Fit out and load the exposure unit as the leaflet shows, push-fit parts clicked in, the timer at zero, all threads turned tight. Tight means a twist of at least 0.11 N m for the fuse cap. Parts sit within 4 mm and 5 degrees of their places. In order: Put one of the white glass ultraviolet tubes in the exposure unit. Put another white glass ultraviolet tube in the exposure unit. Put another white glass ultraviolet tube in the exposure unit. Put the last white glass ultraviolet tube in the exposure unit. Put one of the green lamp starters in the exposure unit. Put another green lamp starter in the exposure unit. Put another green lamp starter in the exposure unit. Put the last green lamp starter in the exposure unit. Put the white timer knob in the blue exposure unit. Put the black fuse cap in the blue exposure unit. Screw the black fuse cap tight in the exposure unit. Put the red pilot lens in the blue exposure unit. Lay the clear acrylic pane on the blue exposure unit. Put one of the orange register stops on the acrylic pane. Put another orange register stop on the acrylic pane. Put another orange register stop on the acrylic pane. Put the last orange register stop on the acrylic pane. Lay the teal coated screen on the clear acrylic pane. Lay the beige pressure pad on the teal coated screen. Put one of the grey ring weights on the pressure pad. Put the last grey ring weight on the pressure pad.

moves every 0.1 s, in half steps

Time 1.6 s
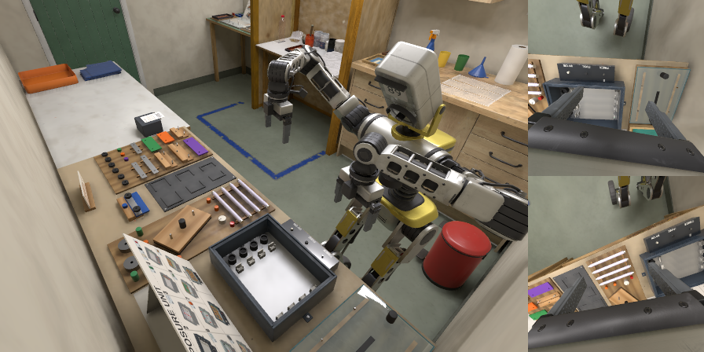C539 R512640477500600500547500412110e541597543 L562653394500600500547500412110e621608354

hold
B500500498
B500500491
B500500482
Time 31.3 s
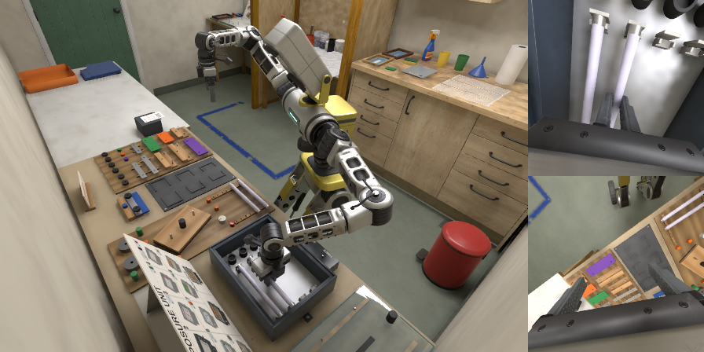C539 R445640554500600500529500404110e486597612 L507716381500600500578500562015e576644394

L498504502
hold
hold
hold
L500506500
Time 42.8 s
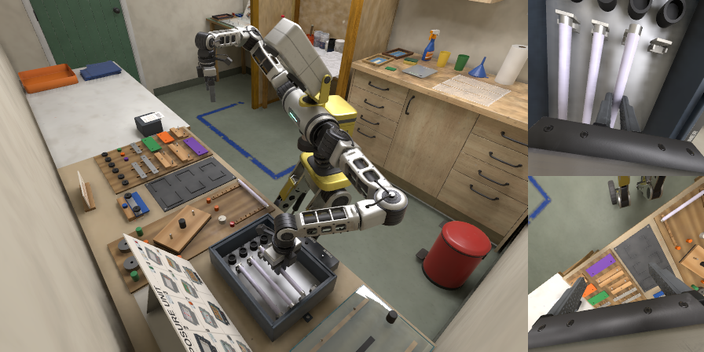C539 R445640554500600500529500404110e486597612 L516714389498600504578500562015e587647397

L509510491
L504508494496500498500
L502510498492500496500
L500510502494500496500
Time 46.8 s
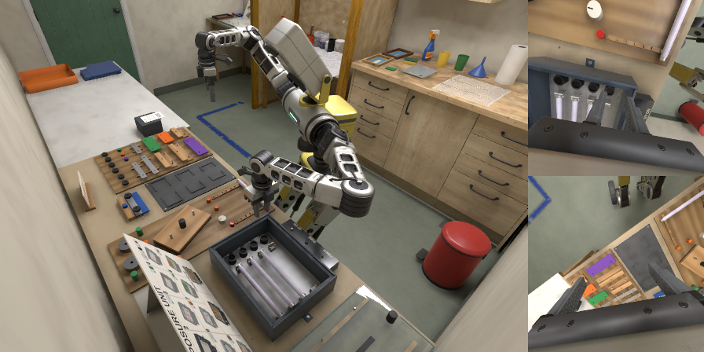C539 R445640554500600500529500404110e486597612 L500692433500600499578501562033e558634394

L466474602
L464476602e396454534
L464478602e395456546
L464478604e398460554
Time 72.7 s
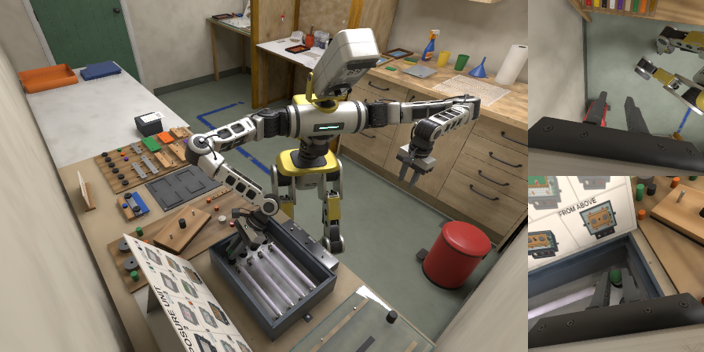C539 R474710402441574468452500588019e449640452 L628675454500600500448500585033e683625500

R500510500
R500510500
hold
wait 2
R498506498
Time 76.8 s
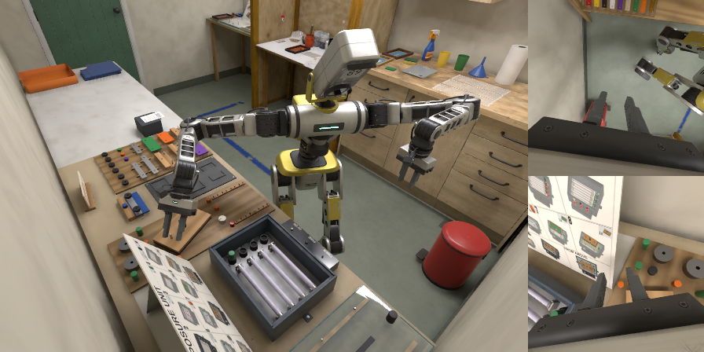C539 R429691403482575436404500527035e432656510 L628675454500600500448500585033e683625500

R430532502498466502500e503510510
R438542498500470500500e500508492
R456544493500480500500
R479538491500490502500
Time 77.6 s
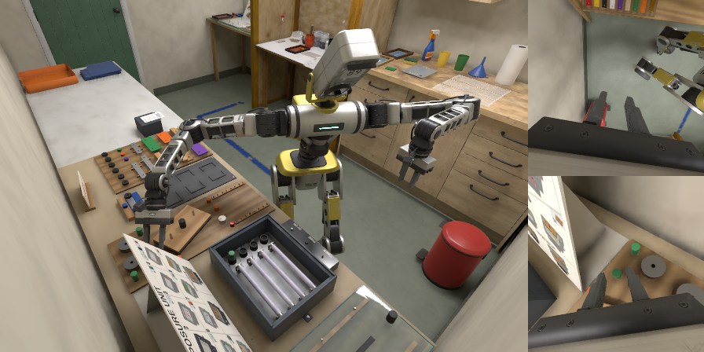C539 R413703402499574433400500502035e431656508 L628675454500600500448500585033e683625500

hold
hold
R502510496
R502520494
R501532490
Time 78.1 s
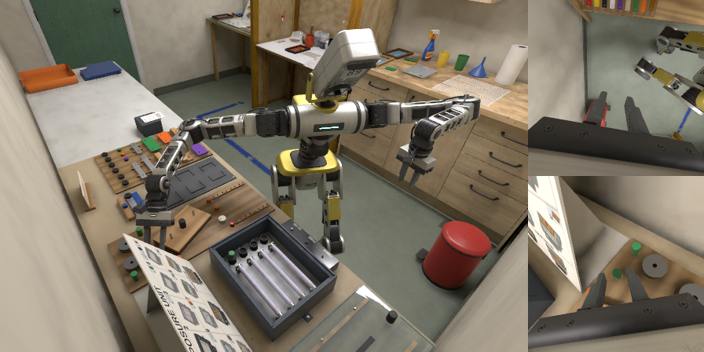C539 R413706401499574433400500502035e431656507 L628675454500600500448500585033e683625500

R501540486
R501540484
R501534486500502500489
R500520492e497482482
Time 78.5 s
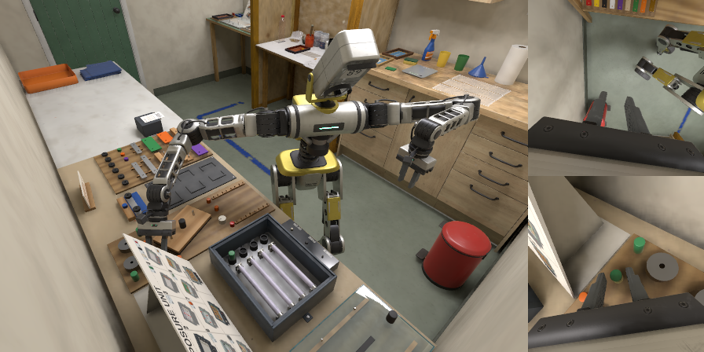C539 R413713398498574433400500502035e431654502 L628675454500600500448500586033e683625500

R500508498
hold
hold
R500500500500500500497
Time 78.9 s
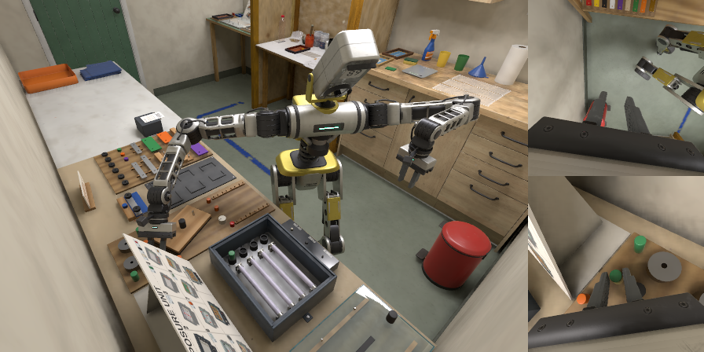C539 R413715397498574433400500503024e431652501 L628675454500600500448500585033e683625500

hold
R500500500500500500479
hold
hold
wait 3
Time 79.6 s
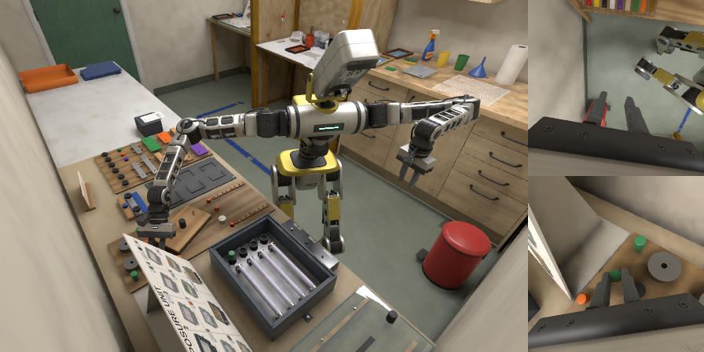C539 R413715397498574433400500503019e431652501 L628675454500600500448500586033e683625500

R502484504
R503468510
R505450514
R507440516
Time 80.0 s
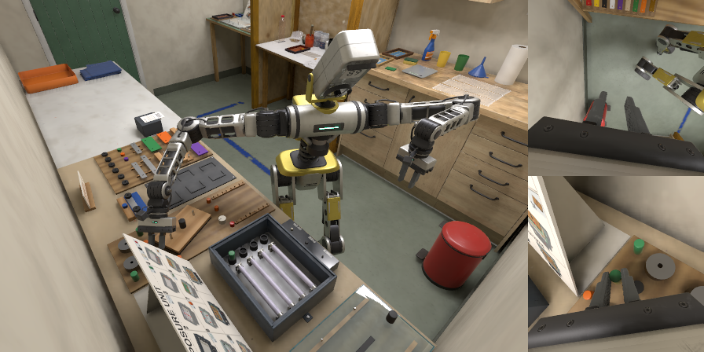C539 R414710399498574433400500503019e431653505 L628675454500600500448500586033e683625500

R517436517500504500500
R527434514500508500500e503504524
R543430513500514500500e503504518
R560430510500520500500e501500512
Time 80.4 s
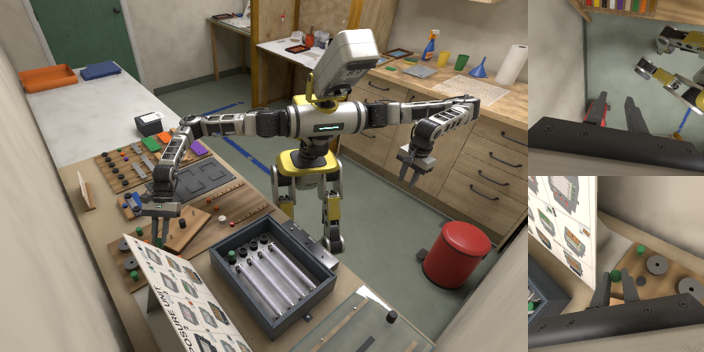C539 R420693403494574433400500509019e431653511 L628675454500600500448500586033e683625500

R576442509500528500500e500496500
R584462509500532500500e499496484
R584482505500534498500
R582498505500536498500
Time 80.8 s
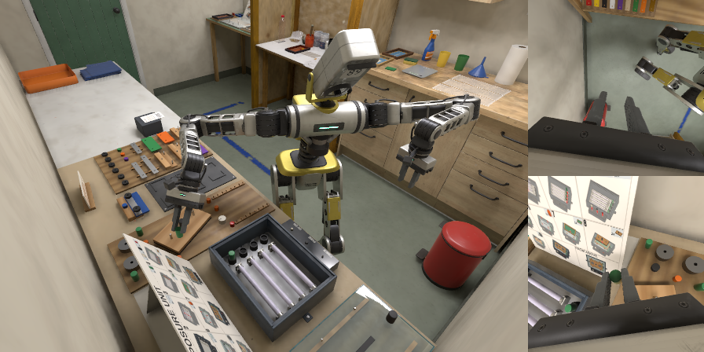C539 R437684405478574437405500532019e431652509 L628675454500600500448500586033e683625500

R580508505500538500500
R578514507500538500500
R578522507500536498500
R576524505500536498500
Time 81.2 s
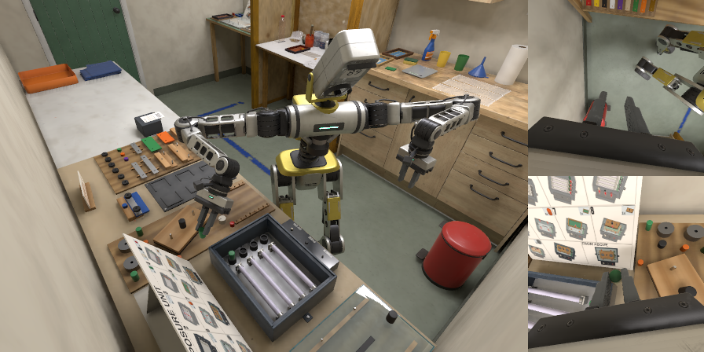C539 R455687406462574445418500557019e431646493 L628675454500600500448500586033e683625500

R576526505500538498500
R578530507502538498500
R578532509502536500500e556472377
R576536509500536500500
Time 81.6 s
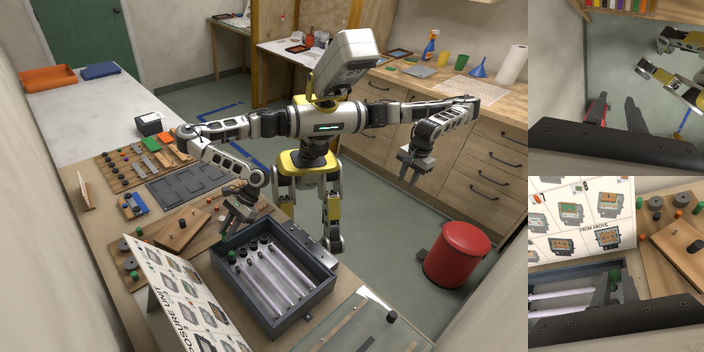C539 R470693407450574456434500575019e439640467 L628675454500600500448500585033e683625500

R568544508500532500500
R556554509500526498500
R532550508500514498500
R512538507
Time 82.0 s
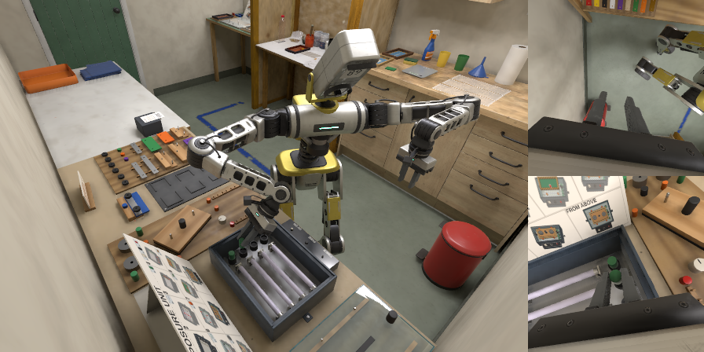C539 R483704409441574468452499588019e451641450 L628675454500600500448500586033e683625500

R502522504
hold
hold
hold
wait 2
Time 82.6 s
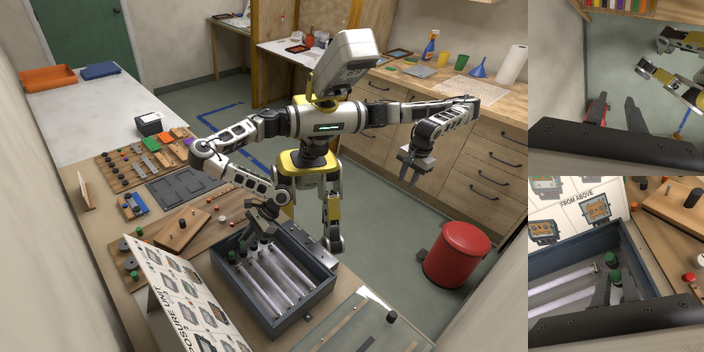C539 R484707410441574468452500588019e451642450 L628675454500600500448500585033e683625500

hold
R500508500500502500500
R500516498
R500516498
R500512500
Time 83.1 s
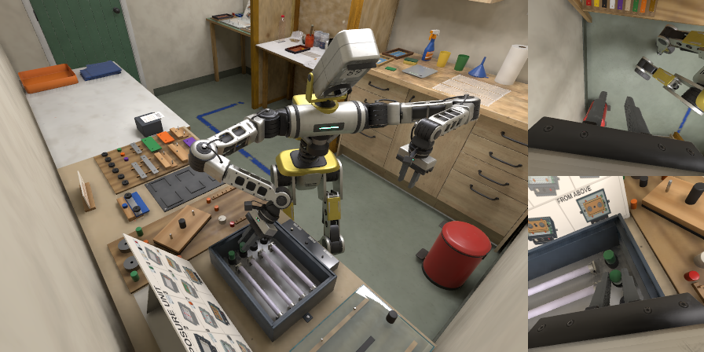C539 R484709410441574469453499588019e452644449 L628675454500600500448500585033e683625500

R500510500
R500510500
R500508500
hold
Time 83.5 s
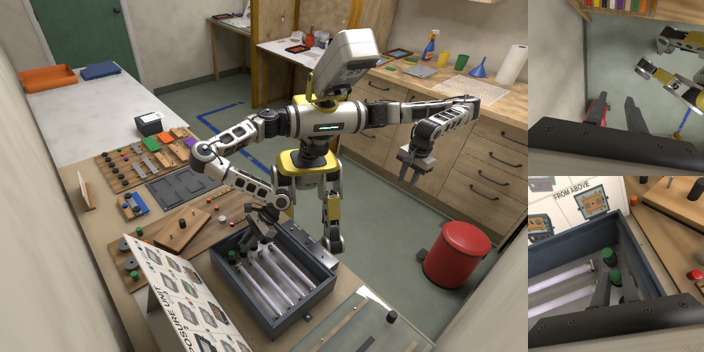C539 R484711410441574469453500588019e452644449 L628675454500600500448500585033e683625500

hold
R498508498
R498514498
R496520496
R494526496
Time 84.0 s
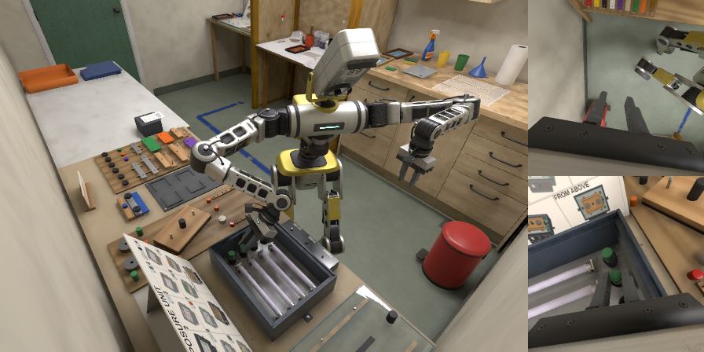C539 R484711410440574469453499588019e453645449 L628675454500600500448500586033e683625500

R494526496
hold
hold
R498512498e496494502
